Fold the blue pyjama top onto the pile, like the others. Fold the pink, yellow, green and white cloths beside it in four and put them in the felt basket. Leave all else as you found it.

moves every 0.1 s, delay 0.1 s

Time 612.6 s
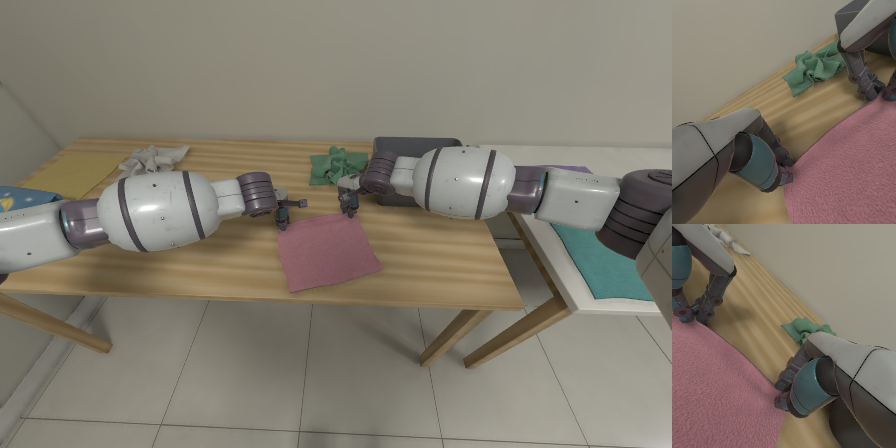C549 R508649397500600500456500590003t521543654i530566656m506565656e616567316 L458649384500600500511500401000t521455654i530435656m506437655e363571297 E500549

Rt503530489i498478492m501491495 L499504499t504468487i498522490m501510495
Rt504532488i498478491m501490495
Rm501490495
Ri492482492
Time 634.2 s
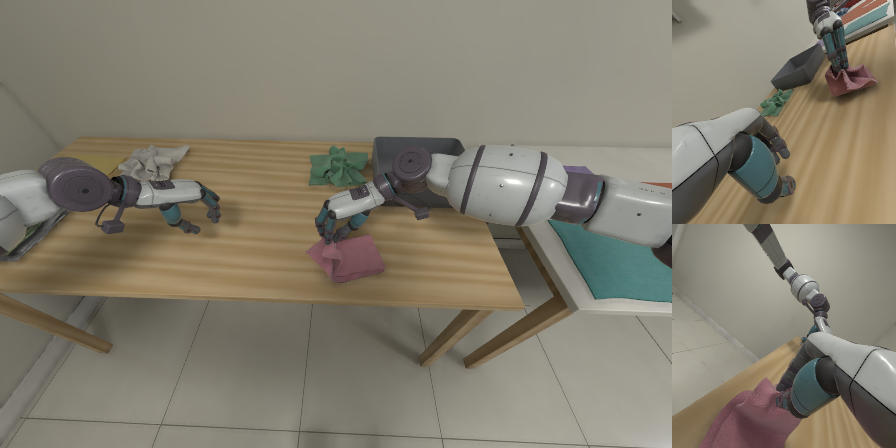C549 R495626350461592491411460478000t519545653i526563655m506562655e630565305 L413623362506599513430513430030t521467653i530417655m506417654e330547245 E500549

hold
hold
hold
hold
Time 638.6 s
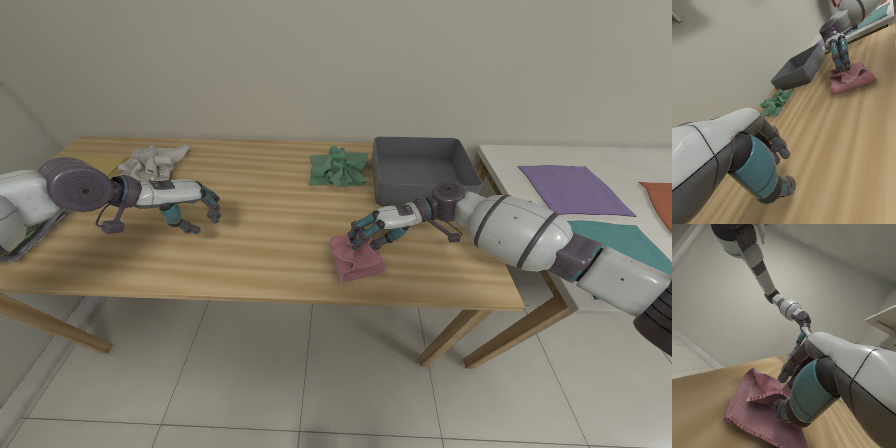C549 R517640356438577484426436481030t521533653i530583655m506583654e634593286 L413623362506599513430513430030t521467653i530417655m506417654e330547245 E500549

hold
R504500501
R508500502500500499500
R512500503500500498500
R515499504500500497500
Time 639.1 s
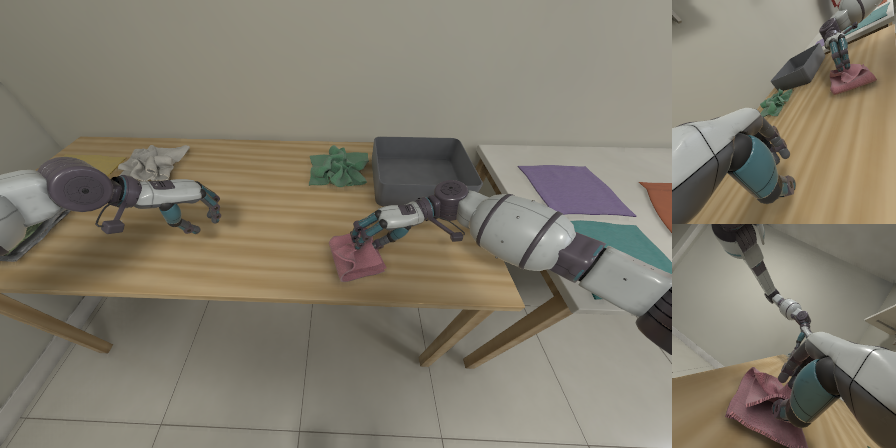C549 R519640356438577485425436481030t521533653i530583655m506583654e635593286 L413623362506599513430513430030t521467653i530417655m506417654e330547245 E500549

R515498504501500497500
R513497503501500496500
R512496502501500495500
R511494503501500494500
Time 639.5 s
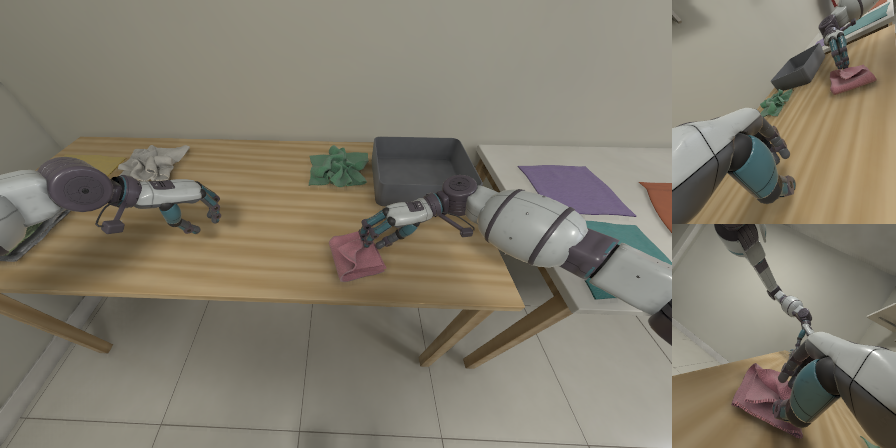C549 R525640358442580485422441481030t521533653i530583655m506583654e637590285 L413623362506599513430513430030t521467653i530417655m506417654e330547245 E500549

R510493503502500494500e507485503
R509492502502500494500
R507493502501500495500
R505494501500500497500
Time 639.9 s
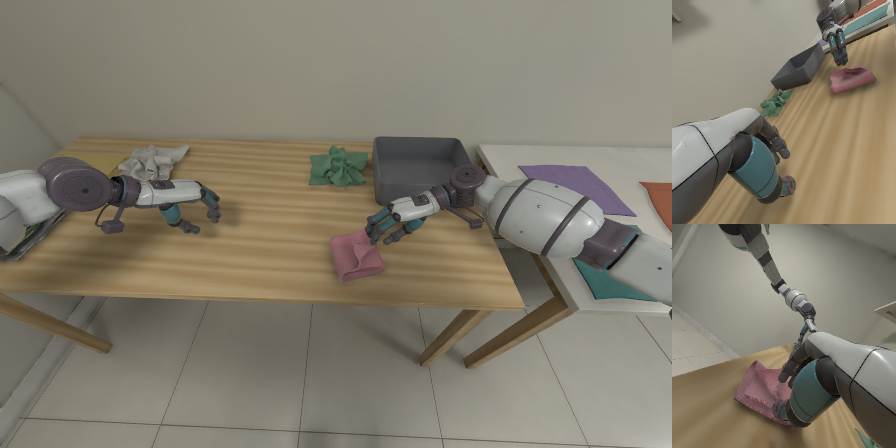C549 R530637359450585488417448479030t521533653i530583655m506583654e640584286 L413623362506599513430513430030t521467653i530417655m506417654e330547245 E500549

hold
hold
hold
hold
R497498499501499497500t500497500i500503500m500503500
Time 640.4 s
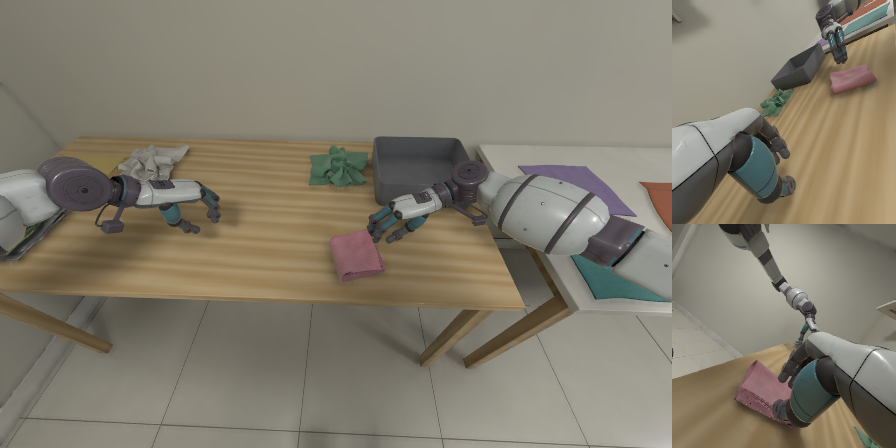C549 R531636359451586488416449480030t521533653i530583655m506583654e641582286 L413623362506599513430513430030t521467653i530417655m506417654e330547245 E500549

R494496499501499495500t500494500i500506500m500507500
R489494498502500493500t500491500i500508500m500508500
R487493497502500491500m500506500
R485493496503499490500t500496500
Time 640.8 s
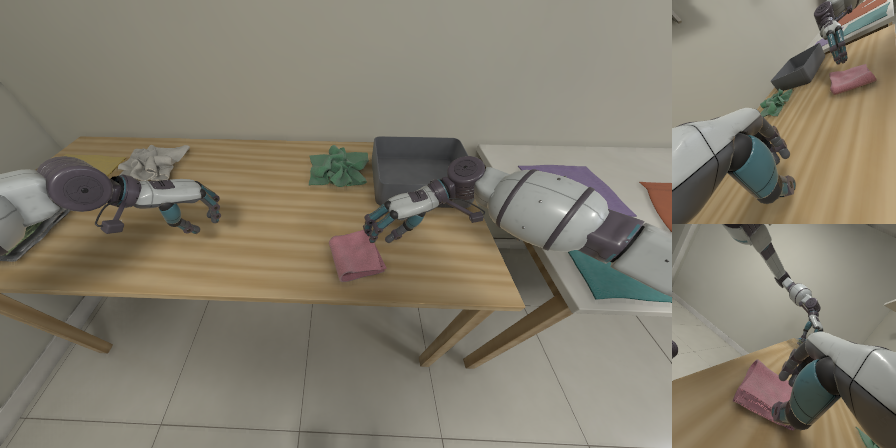C549 R528635358457589489413455478041t521527653i530589655m506589654e640580288 L413623362506599513430513430030t521467653i530417655m506417654e330547245 E500549

R484494496503499490500
R484495496503500491500e495485513
R484496496502500491500
R483497496502499490500
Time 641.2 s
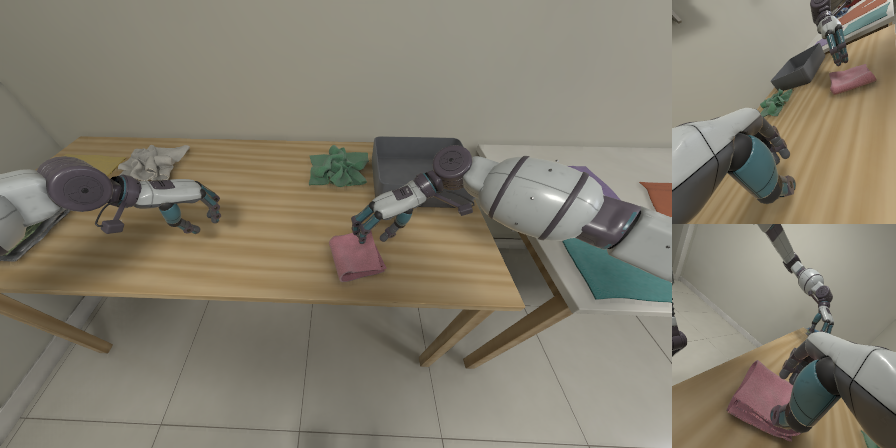C549 R523633357470595492408470476048t521524653i530592655m506592655e639575292 L413623362506599513430513430030t521467653i530417655m506417654e330547245 E500549

R482499495502499490500
R480499496503500490500
R479500495503500490500
R478501494503500490500
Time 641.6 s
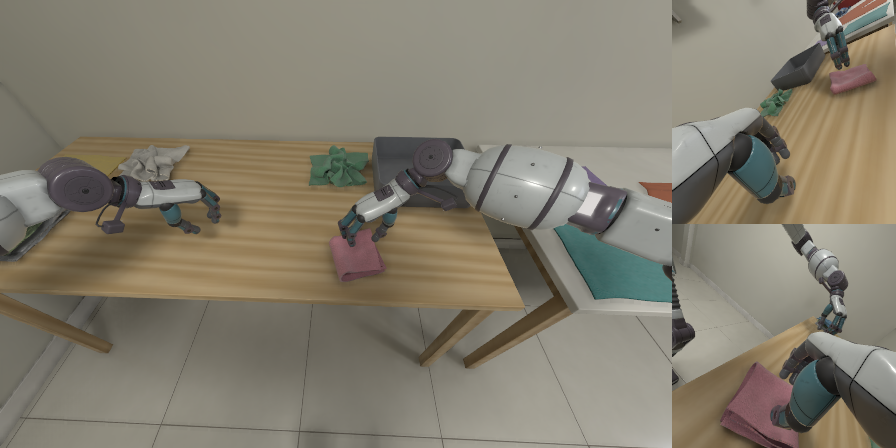C549 R516633355485599496405484474048t521524653i530592655m506592655e634570299 L413623362506599513430513430030t521467653i530417655m506417654e330547245 E500549

R478502494503500491500e484489519
R479503494502500491500
R480503495502500490500
R483508495503500490500
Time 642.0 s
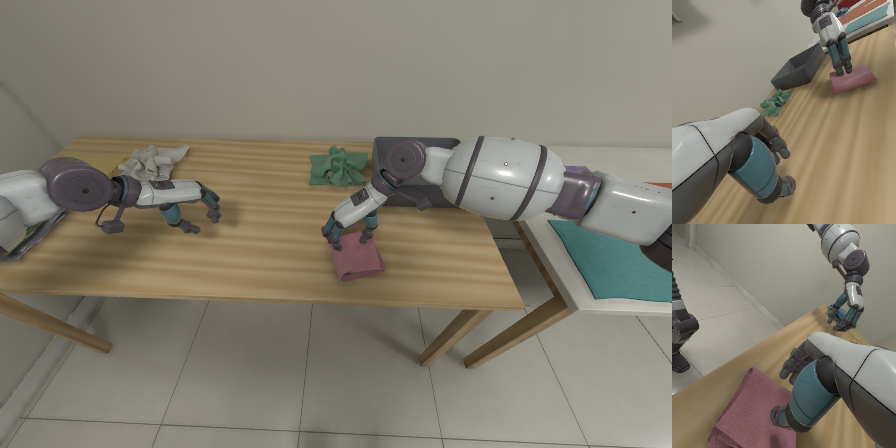C549 R507634353499600500403499474048t521524653i530592655m506592655e627566307 L413623362506599513430513430030t521467653i530417655m506417654e330547245 E500549

R486512496503500491500
R490515497502500493500
R494515498501500495500
R497510499
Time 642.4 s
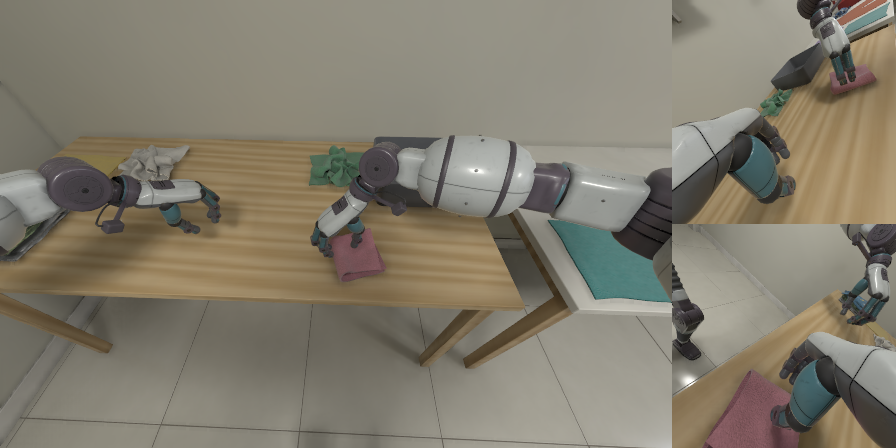C549 R502638351513599503404513474048t521524653i530592655m506592655e620565314 L413623362506599513430513430030t521467653i530417655m506417654e330547245 E500549

hold
hold
hold
R500504500
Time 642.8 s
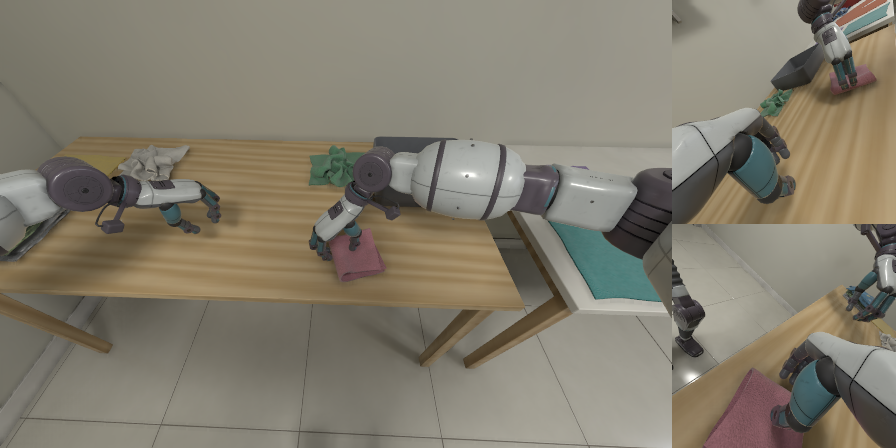C549 R501641351515599504405515474048t521524653i530592655m506592655e618566314 L413623362506599513430513430030t521467653i530417655m506417654e330547245 E500549

R500508500
R500513500e498502501
R500515500
R500513500
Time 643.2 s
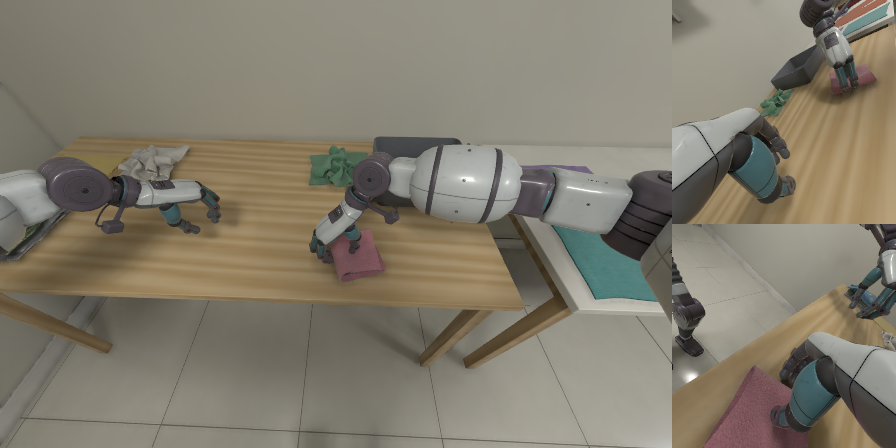C549 R501645351515599503405515474048t521524653i530592655m506592655e618566314 L413623362506599513430513430030t521467653i530417655m506417654e330547245 E500549

R500510500
R500505500
hold
hold
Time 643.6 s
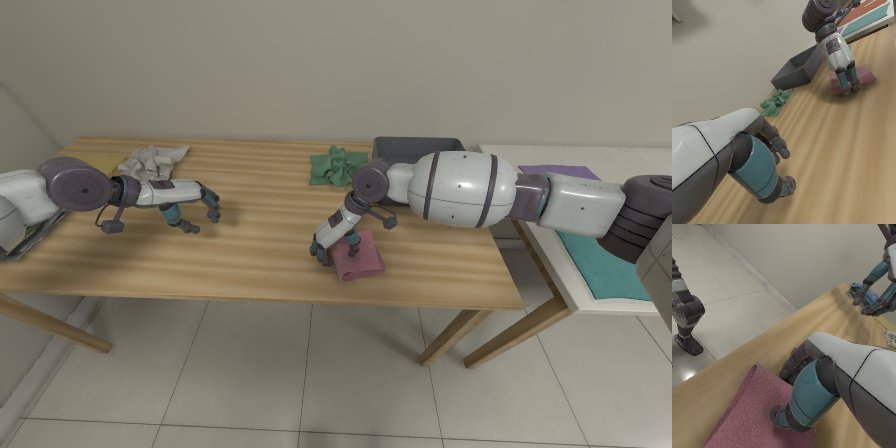C549 R501648351515599504405515474048t521523653i530592655m506592655e617568314 L413623362506599513430513430030t521467653i530417655m506417654e330547245 E500549

Rt501500500
Rt501503500i500497500m500498500
R501501501500500499500t501506500i500494500m500495500
R502501501m500495500
R502501500501500499500t500505500i500494500m500495500
R502501500501500499500t500505500i500494500m500495500
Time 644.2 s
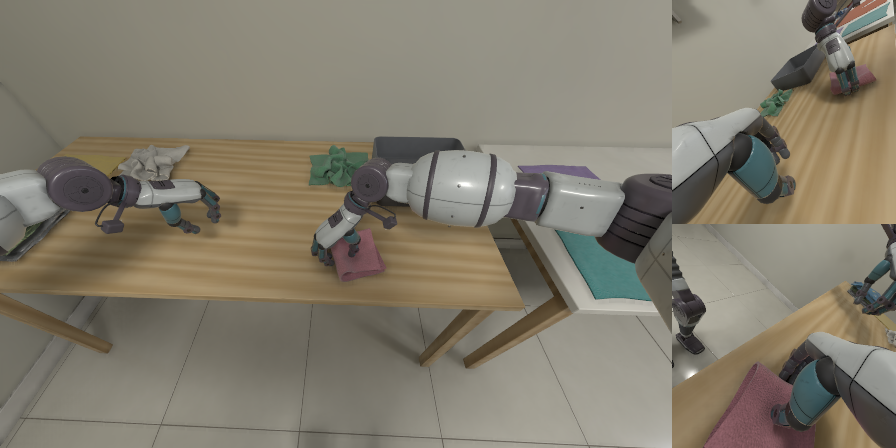C549 R501648351516599504405516474041t521526653i530587655m506588655e617568315 L413623362506599513430513430030t521467653i530417655m506417654e330547245 E500549

R502501501500500498500t500505500i500494500m500495500
R502501501t501505500i500494500m500495500
R502501501500500499500t501505500i500494500m500495500
R502501501501500499500t501506500i500493500m500495500
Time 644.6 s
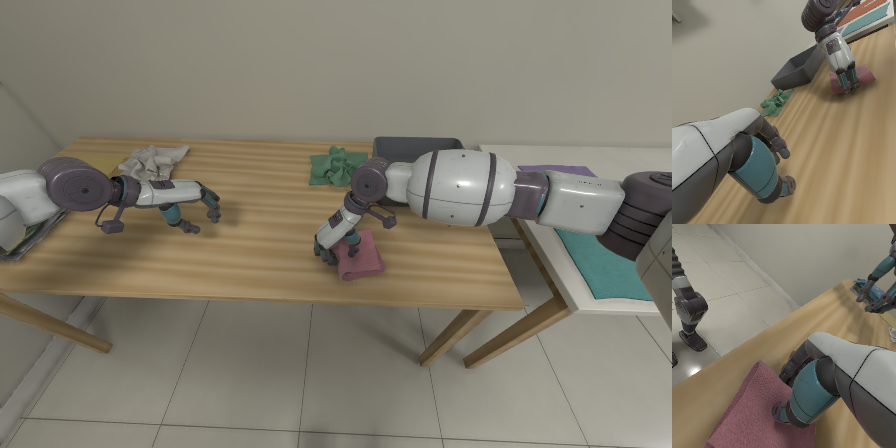C549 R502648351518598505405519474031t521530654i530581655m506582655e617567315 L413623362506599513430513430030t521467653i530417655m506417654e330547245 E500549

R502501501501500499500t500506500i500493500m500495500
R503501501500500499500t500507500i500492500m500494500
R503501501500500499500t500507499i500492499m500494499
R503502501500500498500t500508499i500491499m500494499
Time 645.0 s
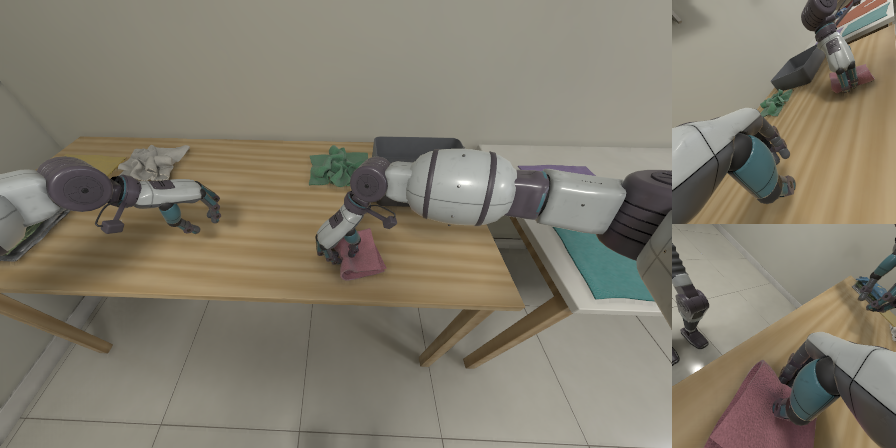C549 R503648352520598506406521474020t521534654i530574656m506577655e616567315 L413623362506599513430513430030t521467653i530417655m506417654e330547245 E500549

Rt500503499i500491499m500494500
R502502500500500499500i500497499m500495500
R503502501501500499500m500494500
R504502501501500498500m500493499
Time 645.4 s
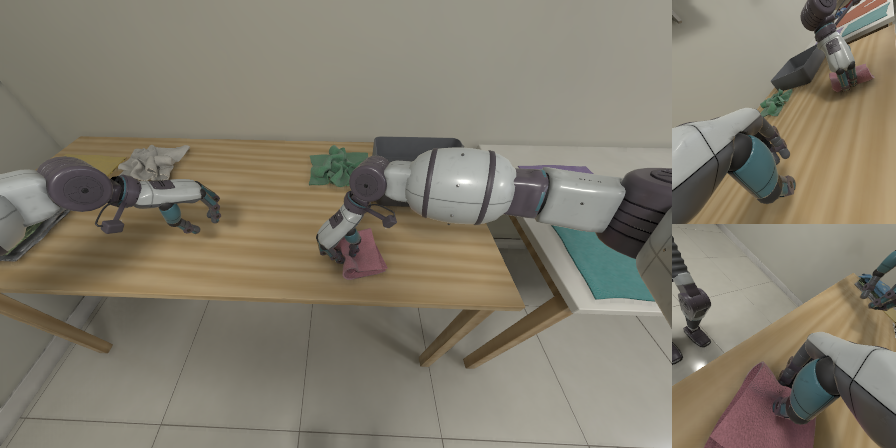C549 R504648352522597506406523474015t521534654i530568656m506571655e616566316 L413623362506599513430513430030t521467653i530417655m506417654e330547245 E500549

R504502501m500493499
R503502501500500499500t500505499i500497499m500498499
Rt501516496i500491497m500496497
Rt502526493i499484494m501492496
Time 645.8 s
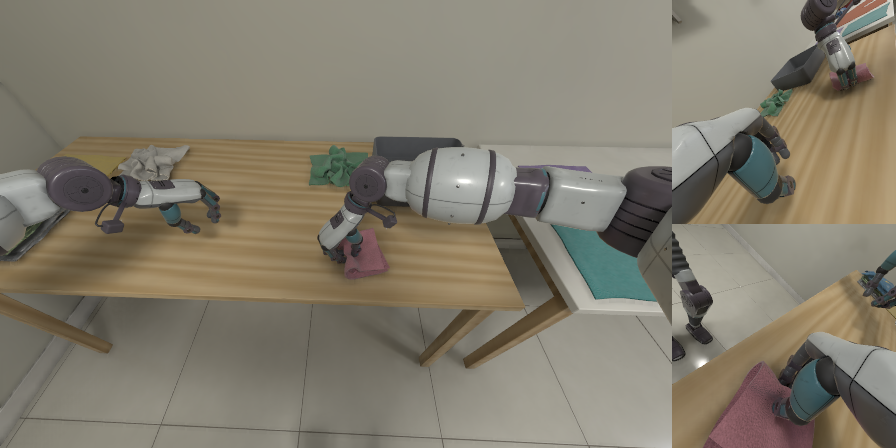C549 R505648352524597507407525474014t522534654i530569655m506568656e616566316 L413623362506599513430513430030t521467653i530417655m506417654e330547245 E500549

Rt502533489i499480492m501489495
hold
Rt502531489
Rt502531489i498482492
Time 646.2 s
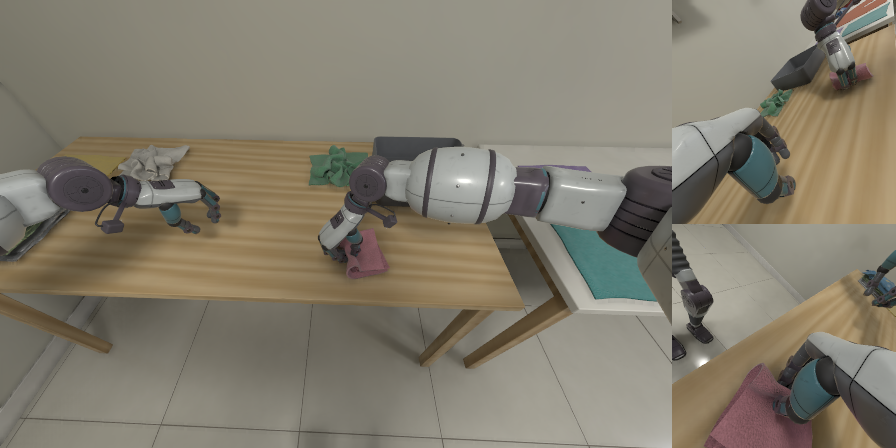C549 R506648352525597507407526474008t523537654i531565654m506566654e616565316 L413623362506599513430513430030t521467653i530417655m506417654e330547245 E500549

Rm500490495
Rt502532489
R500502500
Ri501481492
R500498500
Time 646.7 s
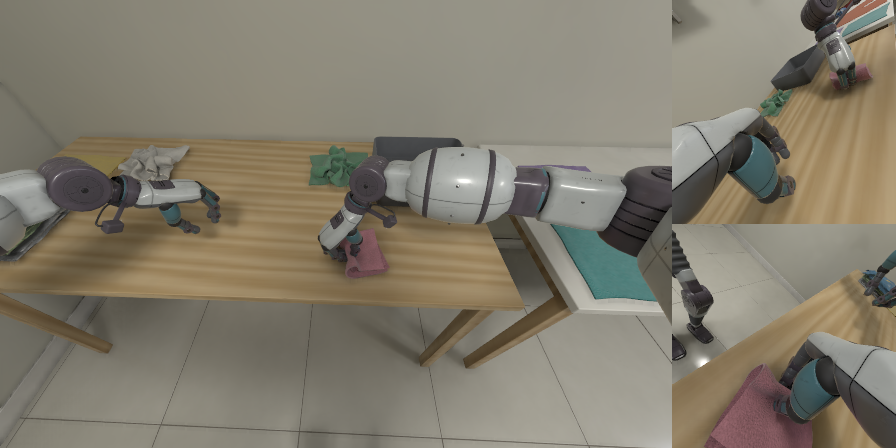C549 R506648352525597507407526474008t521538654i527566654m505566654e616565316 L413623362506599513430513430030t521467653i530417655m506417654e330547245 E500549

R501492501499500501500m502490496
R503485501499501503500
R506478502499501504500e511490495
R507473502499501504500t503532489i501480492
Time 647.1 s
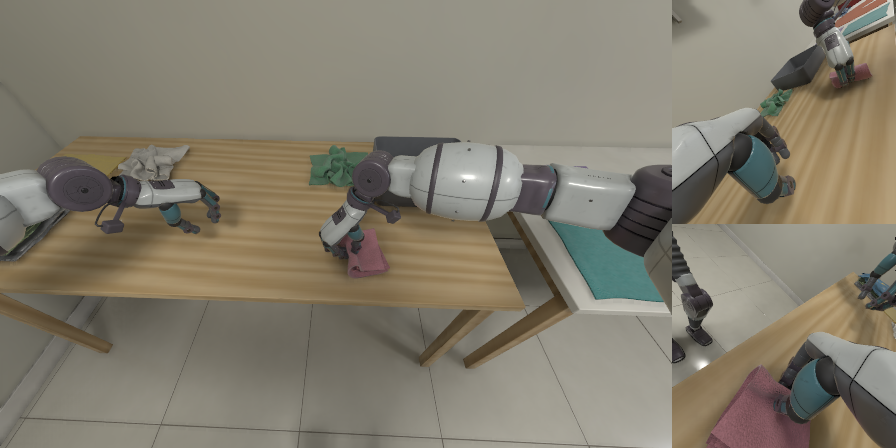C549 R507644352523597506406523475007t521538654i527565654m506565654e618564315 L413623362506599513430513430030t521467653i530417655m506417654e330547245 E500549

R508472503499502504500m500490495
R510475505499504505500
R511476507499504505500t504533489
R513476509499504505500m501490496
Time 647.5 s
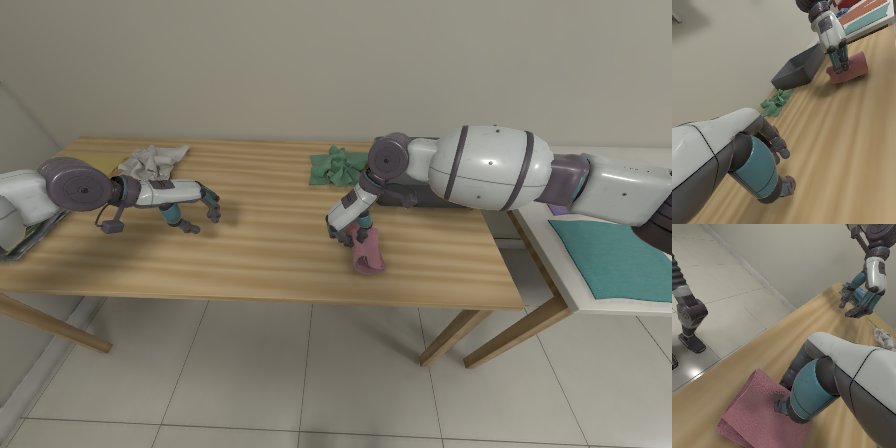C549 R510633354516599504404517478007t520537654i525565655m505565654e624560312 L413623362506599513430513430030t521467653i530417655m506417654e330547245 E500549

R512476509499505505500e513490491
R512476510499505504500t505533488i504480491m501489495
R510476511499505504500t505534488
R509478511499504503500
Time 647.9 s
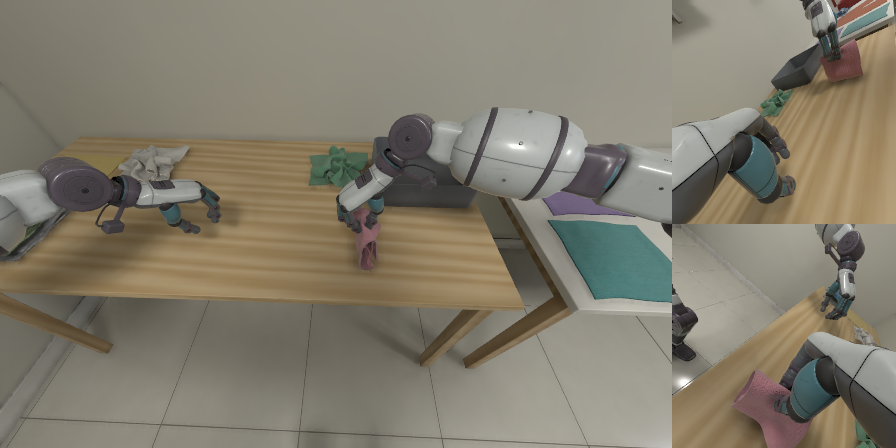C549 R515622358510599502402510484007t520538654i525565655m505565655e629557308 L413623362506599513430513430030t521467653i530417655m506417654e330547245 E500549

R508478512499504503500i504479492
R507478513500504502500
R507478514500504502500e503490499
R506478515500504502500m502488495e502489500
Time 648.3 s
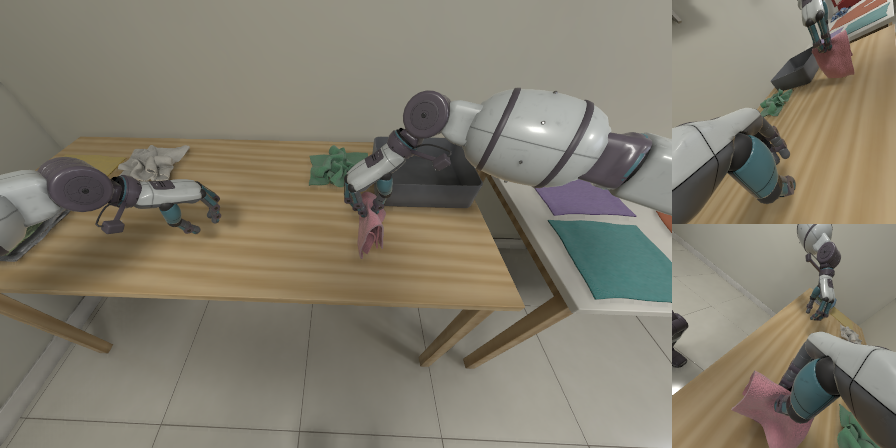C549 R518613363506600501401506490007t519537654i525564655m505565655e632555306 L413623362506599513430513430030t521467653i530417655m506417654e330547245 E500549

R506478516500504502500t505535488
R506479517500503502500
R505478518500503502500i503479491
R504479519500504502500m500488494
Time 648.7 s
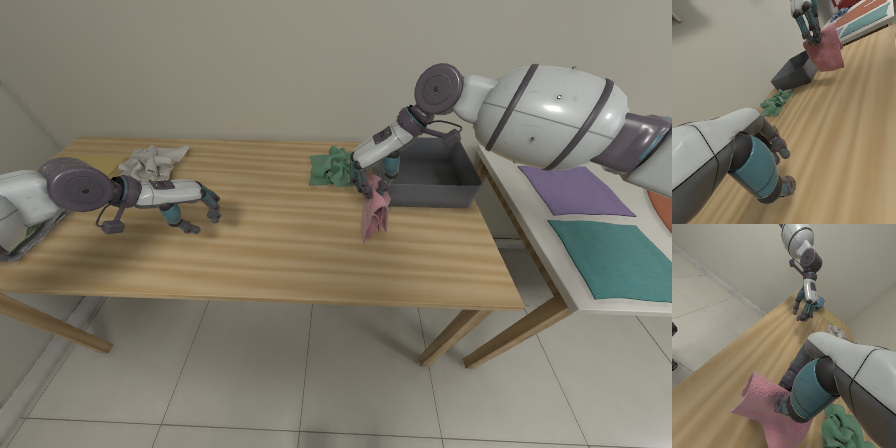C549 R520604371503600500400503495007t519537654i525564655m507565655e632551306 L413623362506599513430513430030t521467653i530417655m506417654e330547245 E500549

R503480519500504502500
R503483517500503502500i496480491
R503487514500503501500t503536487e498491503
R502492508e499492502
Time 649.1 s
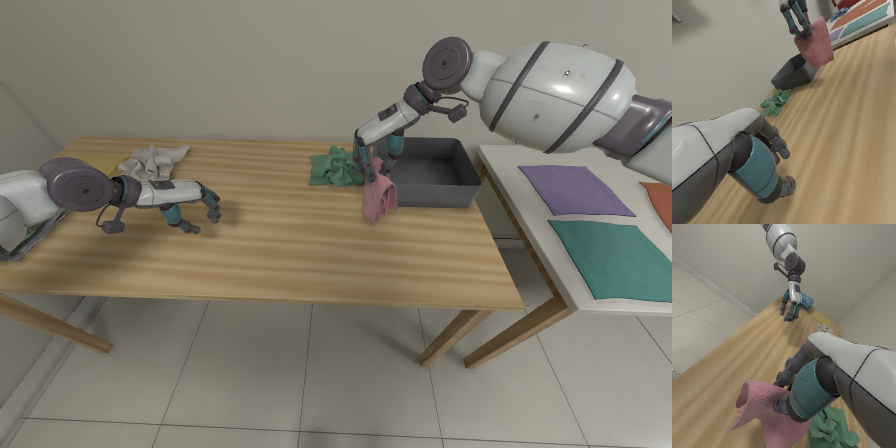C549 R521596378500600500400500500006t521537654i533563655m506565656e631549308 L413623362506599513430513430030t521467653i530417655m506417654e330547245 E500549

R500496503e499498501
hold
R500500500
hold
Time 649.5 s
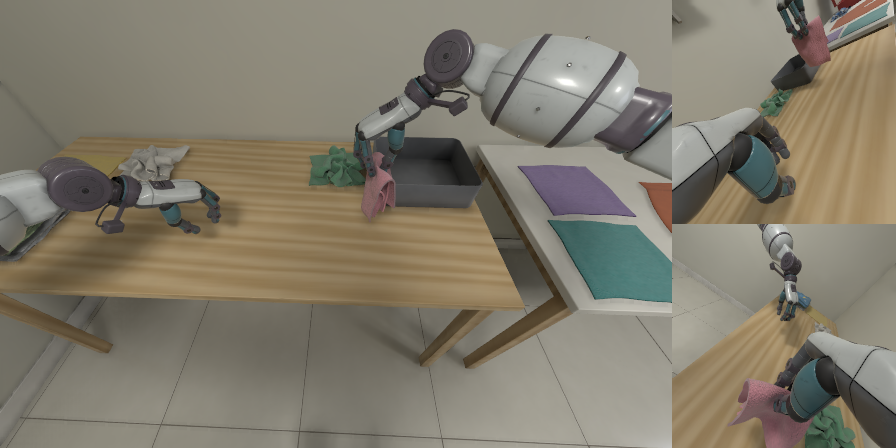C549 R521594380500600500400500501006t521537654i532563655m506565656e630547309 L413623362506599513430513430030t521467653i530417655m506417654e330547245 E500549

hold
hold
hold
hold
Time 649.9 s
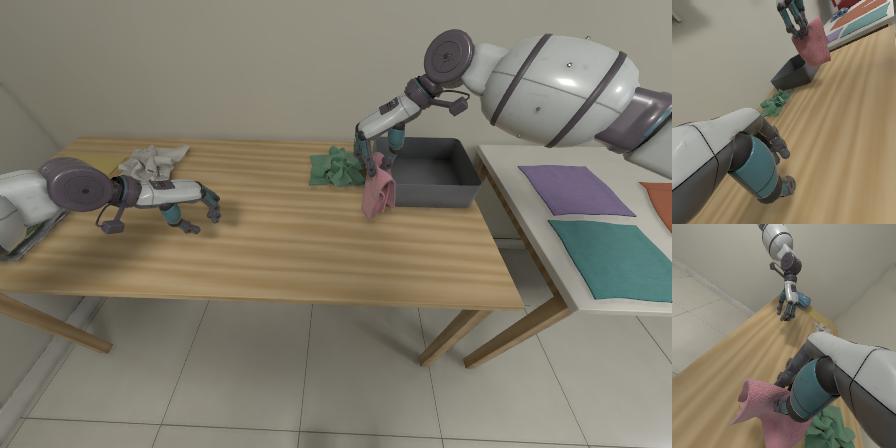C549 R521594380500600500400500501006t521537654i532563655m506565656e630547308 L413623362506599513430513430030t521467653i530417655m506417654e330547245 E500549

hold
hold
hold
hold
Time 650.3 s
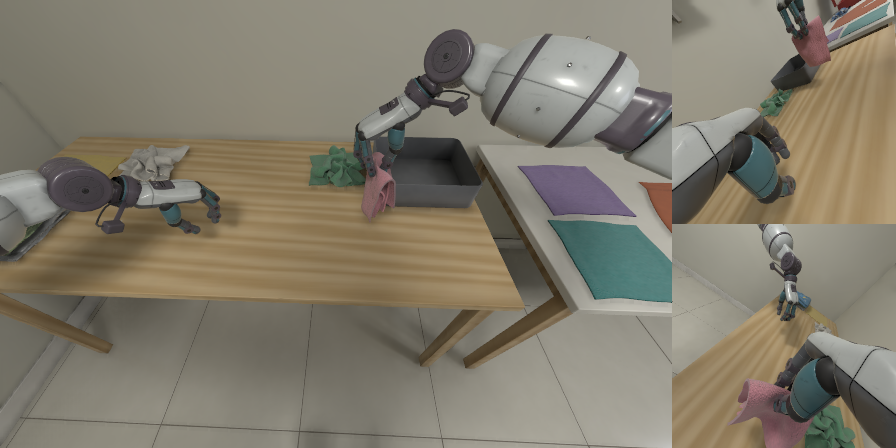C549 R521594380500600500400500501006t521537654i532563655m506565656e630547308 L413623362506599513430513430030t521467653i530417655m506417654e330547245 E500549

hold
hold
hold
R503498504500500501500
R507495508
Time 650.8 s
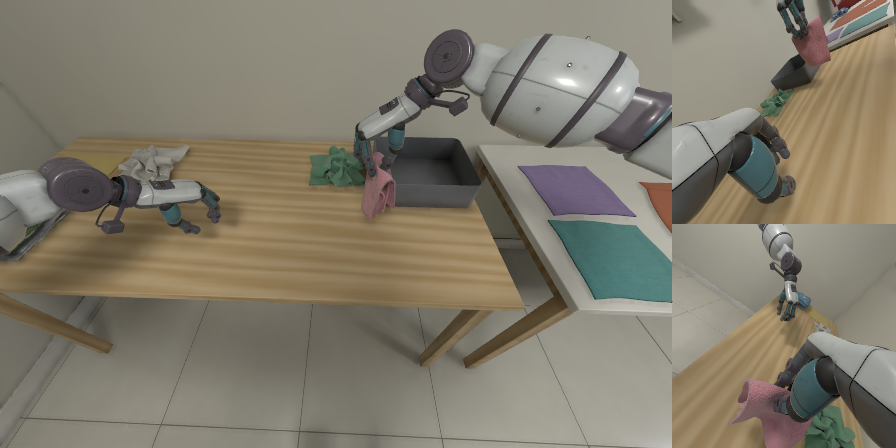C549 R521594380500600500400500501006t521537654i532563655m506565656e630547308 L413623362506599513430513430030t521467653i530417655m506417654e330547245 E500549

R511491512500500502500
R513489515500500502500
R515489516500500502500
R514489516500500502500
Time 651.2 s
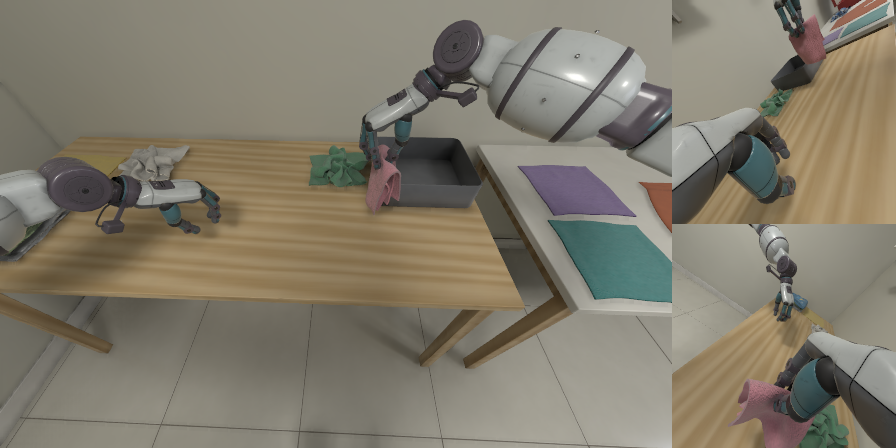C549 R525591384498600500400498501007t521537654i532563655m506565656e630547308 L413623362506599513430513430030t521467653i530417655m506417654e330547245 E500549

R511491514500500502500
R508494510
R505497505e501497499
Re501496500
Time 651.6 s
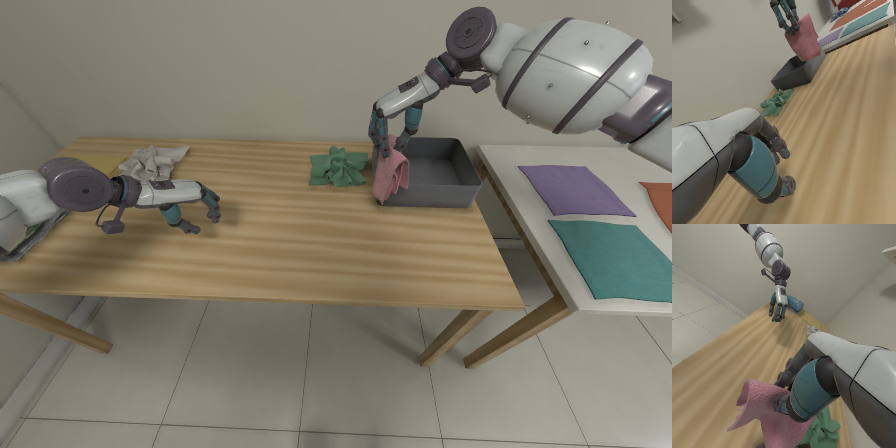C549 R530587390495600499400495501007t521537654i532563655m506565656e630547309 L413623362506599513430513430030t521467653i530417655m506417654e330547245 E500549

R500499500
hold
hold
hold
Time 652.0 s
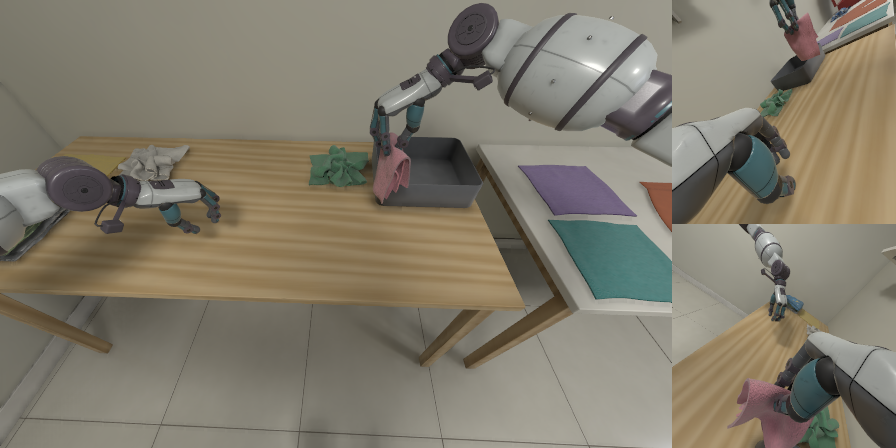C549 R531586390495600500400495501007t521537654i532563655m506565656e630546309 L413623362506599513430513430030t521467653i530417655m506417654e330547245 E500549

hold
hold
hold
B501499500
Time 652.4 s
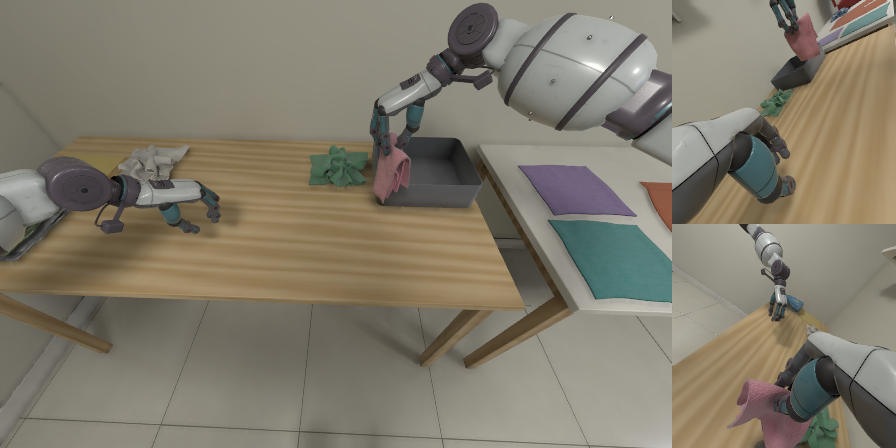C549 R531586390495600500400495501007t521537654i532563655m506565656e630546309 L413623362506599513430513430030t521467653i530417655m506417654e330547245 E500549

B503496500
B506491500
B510485499
R502501501500500501500 B514480499
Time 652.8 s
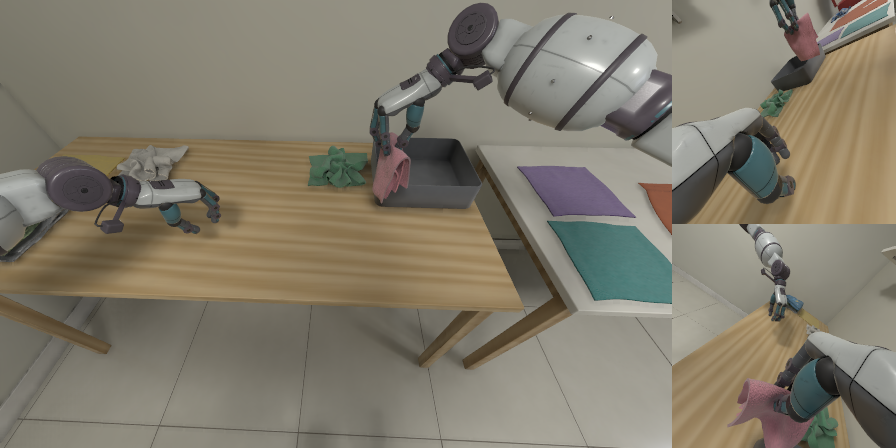C549 R531586390495600500400495501007t521537654i532563655m506565656e631546309 L413623362506599513430514430030t521467653i530417655m506417654e331547245 E500549

B517475499
B520471499
B522468498
B524466498
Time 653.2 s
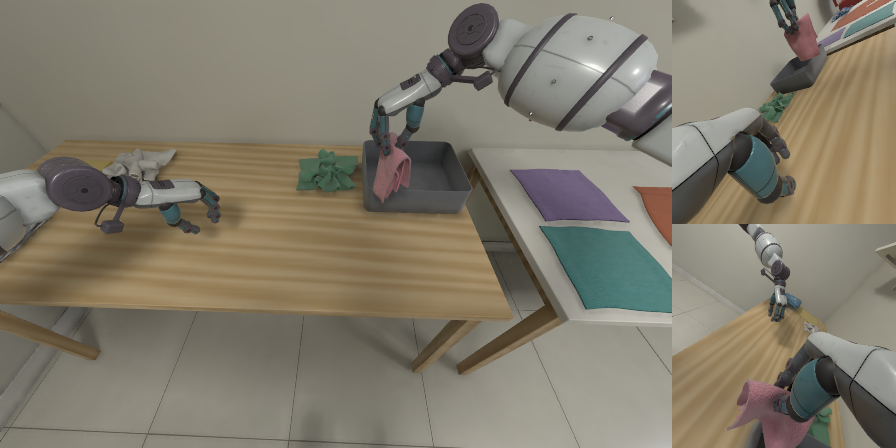C549 R531586390495600500400495501007t521537654i532563655m506565656e630546309 L413623362506599513430513430030t521467653i530417655m506417654e330547245 E500549

B525464498
B525463498
B525463498
B525464498
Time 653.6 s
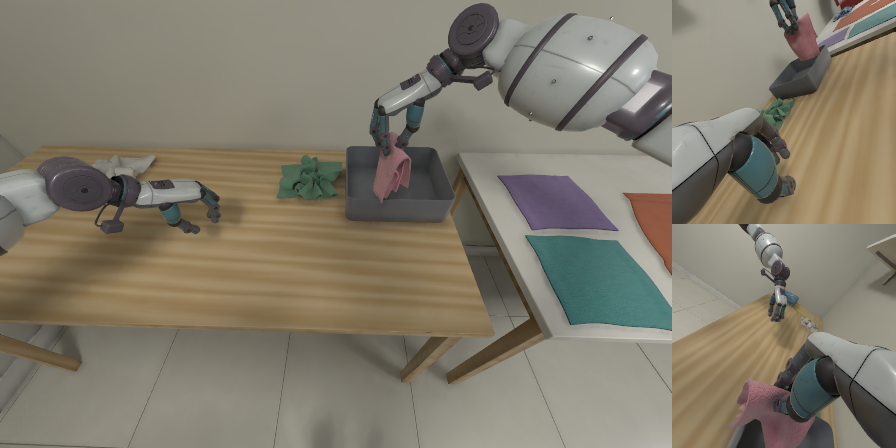C549 R531586390495600500400495501007t520537654i532563655m506565656e630546309 L413623361506599513430513430030t521467653i530417655m506417654e330547245 E500549

B523466499
B521469499
B519472499
B517476498
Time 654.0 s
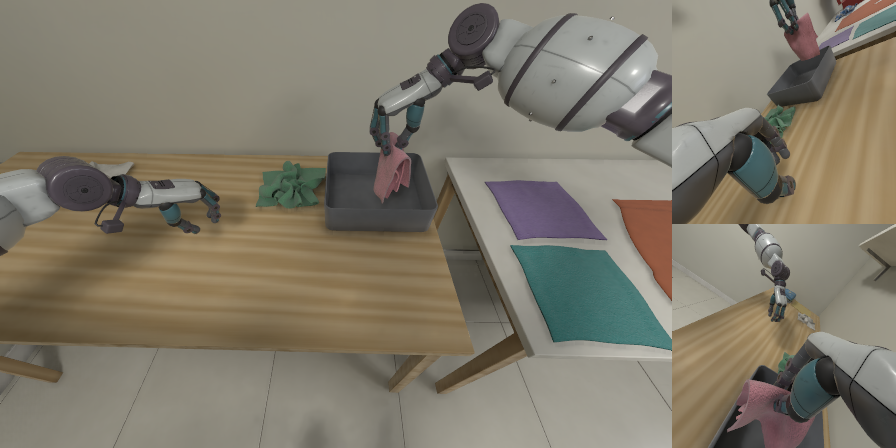C549 R530587390495600500400495501007t520537654i532563655m506565656e630546308 L413623361506599513430513430030t521467653i530417655m506417654e330547245 E500549

B513481499
B510486499
B506492500
hold
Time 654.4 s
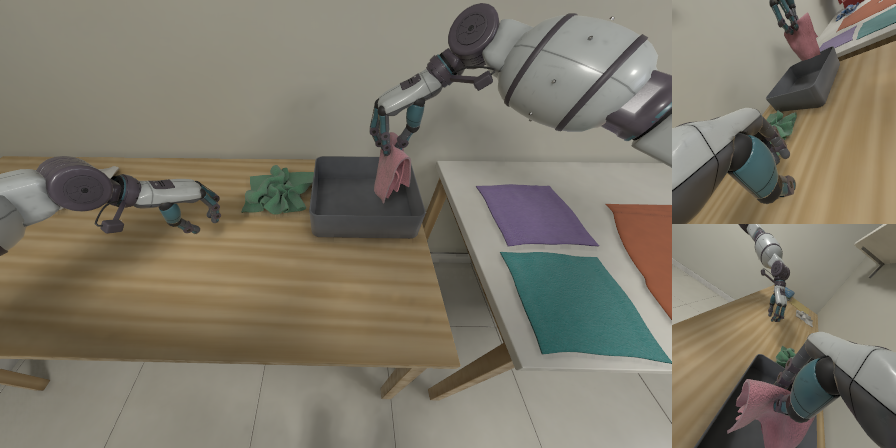C549 R530587390494600500400494501007t520537654i532563655m506565656e629546308 L413623361506599513430513430030t521467653i530417655m506417654e329547245 E500549

hold
hold
hold
hold
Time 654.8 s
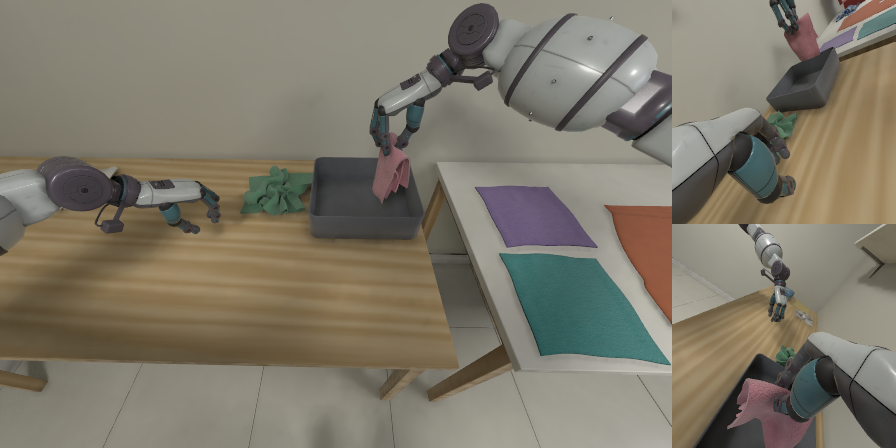C549 R531586390495600500400495501007t520537654i532563655m506565656e630546309 L413623362506599513430513430030t521467653i530417655m506417654e330547245 E500549

hold
hold
hold
hold
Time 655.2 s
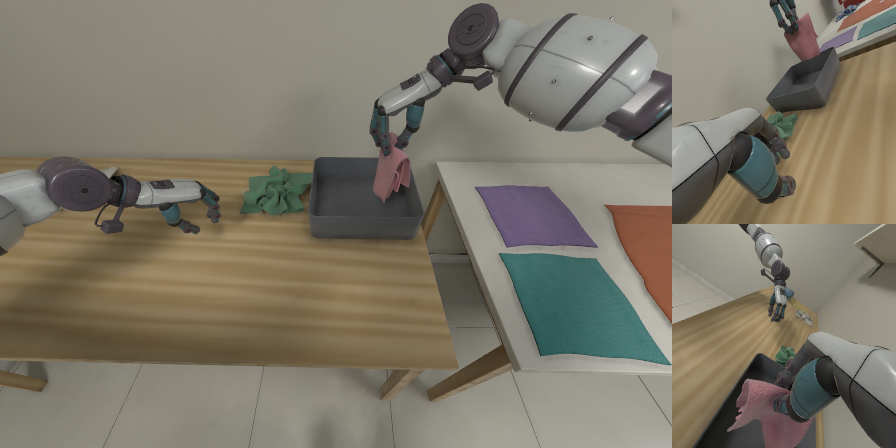C549 R531586390495600500400495501007t520537654i532563655m506565656e630546309 L413623361506599513430513430030t521467653i530417655m506417654e330547245 E500549

hold
hold
hold
hold
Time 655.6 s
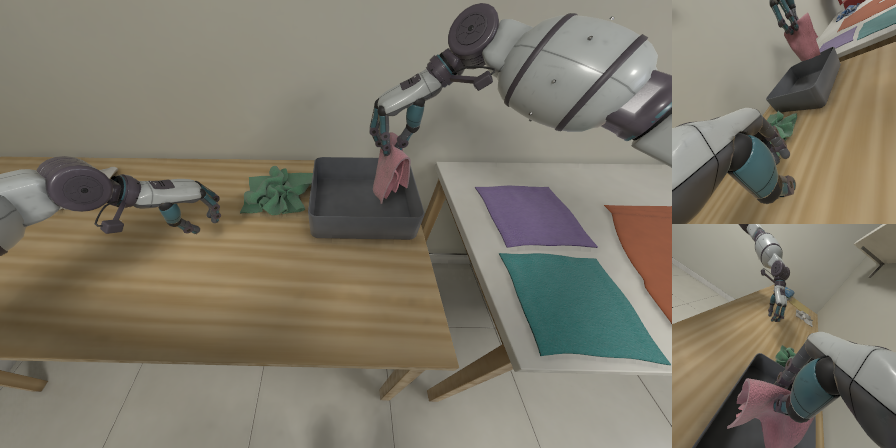C549 R531586390495600500400495501007t520537654i532563655m506565656e630546309 L413623362506599513430513430030t521467653i530417655m506417654e330547245 E500549

hold
hold
hold
hold
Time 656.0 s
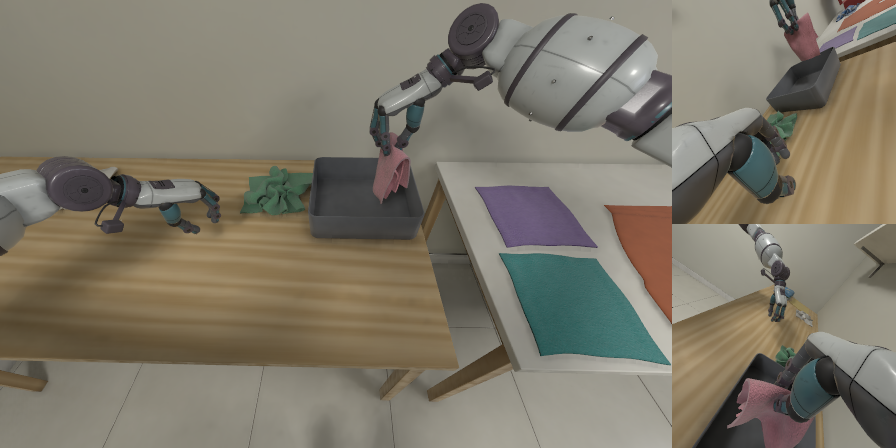C549 R531586390495600500400495501007t520537654i532563655m506565656e630546309 L413623362506599513430513430030t521467653i530417655m506417654e330547245 E500549

hold
hold
hold
hold
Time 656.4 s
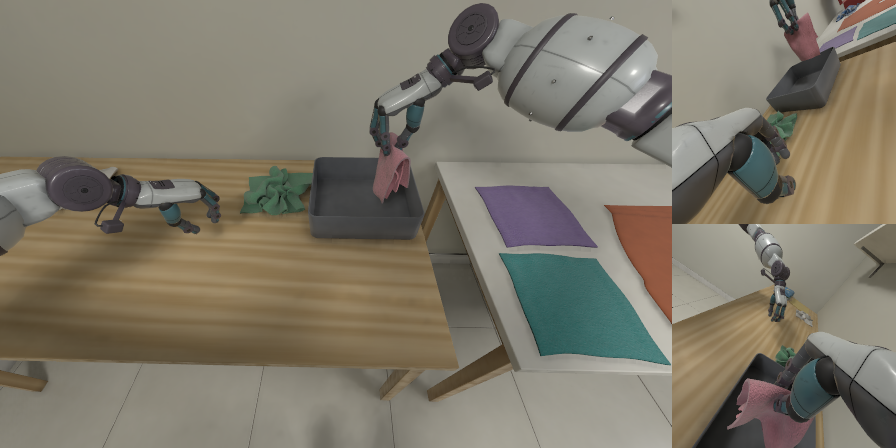C549 R531586390495600500400495501007t520537654i532563655m506565656e630546309 L413623362506599513430513430030t521467653i530417655m506417654e330547245 E500549

hold
R500500508
R501501516500500501500
R502502525
